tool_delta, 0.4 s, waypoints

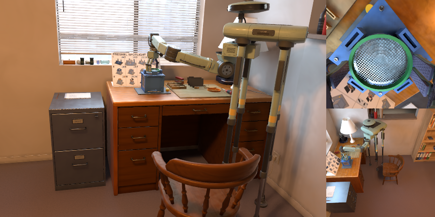R -62 400 2227, 0 100 0, -49 0 -87, 111. Base. Camera 576, 1 31 95, 100 -5 0

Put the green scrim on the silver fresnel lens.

R501500510500500500491
